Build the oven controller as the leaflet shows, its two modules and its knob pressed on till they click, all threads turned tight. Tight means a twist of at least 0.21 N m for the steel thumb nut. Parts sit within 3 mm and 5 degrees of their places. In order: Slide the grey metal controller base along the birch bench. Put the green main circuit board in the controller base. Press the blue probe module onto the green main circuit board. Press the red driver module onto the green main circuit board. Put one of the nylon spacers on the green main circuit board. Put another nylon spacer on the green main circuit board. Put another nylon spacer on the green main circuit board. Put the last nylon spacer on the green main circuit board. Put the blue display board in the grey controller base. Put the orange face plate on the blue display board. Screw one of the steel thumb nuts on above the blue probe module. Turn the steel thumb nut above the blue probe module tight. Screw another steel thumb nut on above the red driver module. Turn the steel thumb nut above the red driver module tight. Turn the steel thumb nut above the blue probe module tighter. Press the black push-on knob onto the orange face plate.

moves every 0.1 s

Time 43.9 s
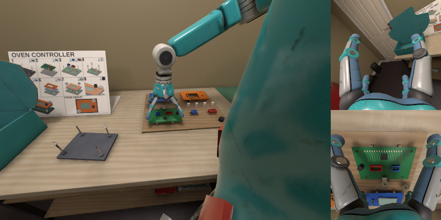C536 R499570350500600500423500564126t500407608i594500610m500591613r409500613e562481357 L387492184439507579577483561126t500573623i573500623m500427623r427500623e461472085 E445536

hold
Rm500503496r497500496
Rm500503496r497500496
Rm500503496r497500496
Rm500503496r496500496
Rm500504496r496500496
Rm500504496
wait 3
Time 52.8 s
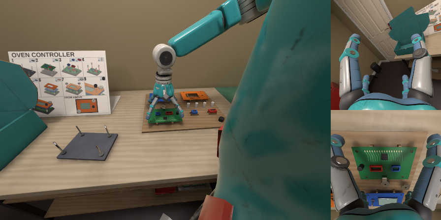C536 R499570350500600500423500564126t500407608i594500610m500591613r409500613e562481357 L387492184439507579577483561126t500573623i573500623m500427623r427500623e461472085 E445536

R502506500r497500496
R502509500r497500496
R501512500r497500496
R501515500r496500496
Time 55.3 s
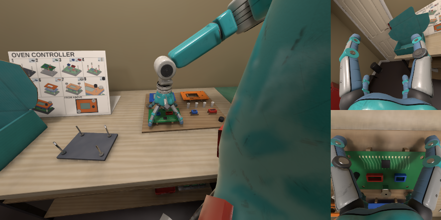C536 R500579350500600501422500563126t500409611i591500611m500593611r407500611e560486357 L387492184439507579577483561126t500573623i573500623m500427623r427500623e461472085 E445536

Rt500512508i490500507m500500499r500500499
Rt500512507i487500507
Rt500511505i488500506m500502497
Rt500501500i498500501m500513488r488500488
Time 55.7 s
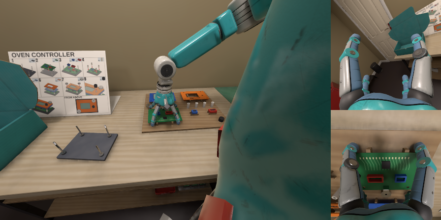C536 R500579350500600501422500563126t500426622i575500621m500590614r410500614e560486357 L387492184439507579577483561126t500573623i573500623m500427623r427500623e461472085 E445536

Rt500500499i495500502m500508493r492500493
Rt500505502i487500504m500500499r499500500
Rt500502502i495500502m500500499r498500498
Rt500503501i499500500m500496501r505500502
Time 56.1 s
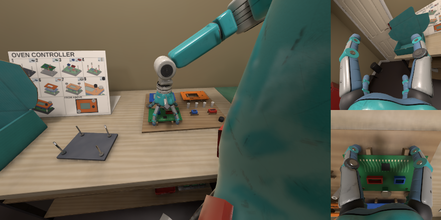C536 R500579350500600501422500563126t500428623i568500624m500594610r405500610e560486357 L387492184439507579577483561126t500573623i573500623m500427623r427500623e461472085 E445536

Rt500497499m500500498r506500503
Rm500497500r509500505
Rt500500501m500491506r510500507
Rt500499500m500488508r512500508
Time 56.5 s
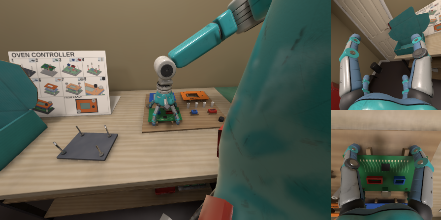C536 R500579350500600501422500563126t500427623i570500623m500589612r414500615e560486357 L387492184439507579577483561126t500573623i573500623m500427623r427500623e461472085 E445536

Rm500488508r512500508
Rt500497498i497500501m500498501r502500501
R500499500t500503501i488500503m500496502r505500502
Rt500510503i480500504m500490504r511500504
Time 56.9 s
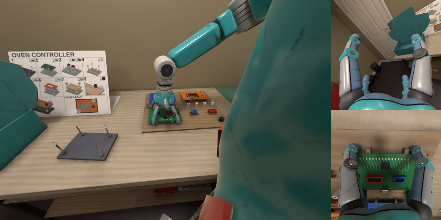C536 R500579350500600501422499563126t500425622i569500623m500585616r418500618e560486357 L387492184439507579577483561126t500573623i573500623m500427623r427500623e461472085 E445536

Rt500512504i479499504m501485507r515499506
Ri481499504m501485507r514499506
Ri481499504m501485507r514499506
Ri481499503r514499505
Ri481499503r514499505
R500498500
R500491500i482499503r514499505
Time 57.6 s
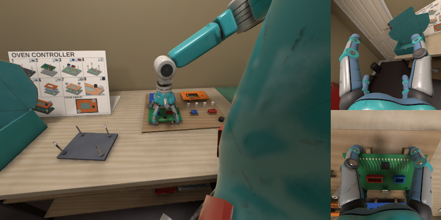C536 R500579350500600501422499563126t500429623i566500624m500584616r420500618e560486357 L387492184439507579577483561126t500573623i573500623m500427623r427500623e461472085 E445536

R500482499i482499503m501485506r514499505
R497471497501500501500t500508502i487499502m501490504r515499506
R491463494503501503500t500510501i491500501m500482506r520500507e502480503
R478462487507502507500t500494497i518500496m500499501r499500500
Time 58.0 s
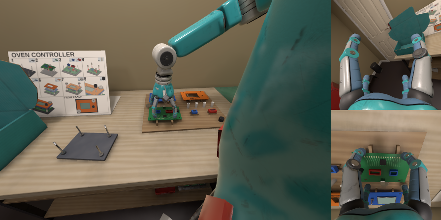C536 R498570349498600502423497563119t500438626i550500627m500570622r433500623e562480357 L387492184439507579577483561126t500573623i573500623m500427623r427500623e461472085 E445536

R476473485507501507500t500491497i520500496r495500499
R487488492504500504500
hold
R501499500
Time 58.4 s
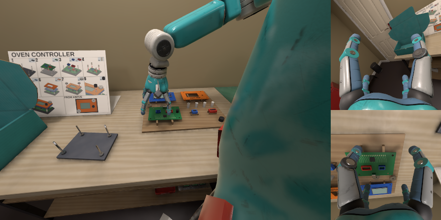C536 R491561346491599510424487564125t500431623i569500623m500569623r431500624e560478358 L387492184439507579577483561126t500573623i573500623m500427623r427500623e461472085 E445536

hold
R500499500t500499500i501500500m500501500r499500500
R503501502t500491497i509500497m500509497r491500497
R506504504499500499500t500484492i516500492m500516492r484500492
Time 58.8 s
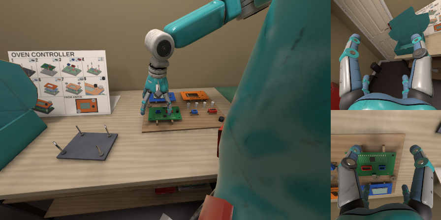C536 R491561346491599510424487564126t500429623i570500623m500570623r430500623e560478358 L387492184439507579577483561126t500573623i573500623m500427623r427500623e461472085 E445536

R509506507497501498500r486500492
R510508509497501497500
R512509510497500497500
R513510510497500497500
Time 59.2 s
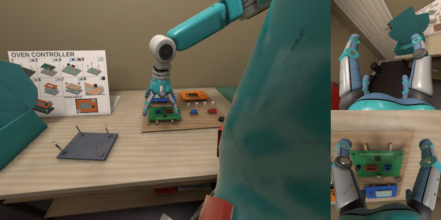C536 R496565349495600506424492565126t500414615i585500616m500585615r415500616e562478358 L387492184439507579577483561126t500573623i573500623m500427623r427500623e461472085 E445536

R513509510497501497500
R511509509497501497500
R509507508497500498500
R507505506498500499500
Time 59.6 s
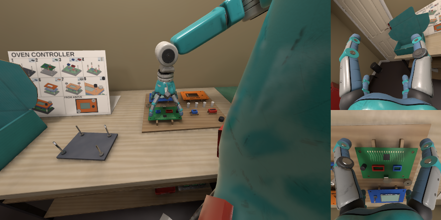C536 R501569353499600501424499565126t500414615i585500615m500586615r414500615e564479357 L387492184439507579577483561126t500573623i573500623m500427623r427500623e461472085 E445536

hold
hold
R500499500
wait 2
R500501499500500499500
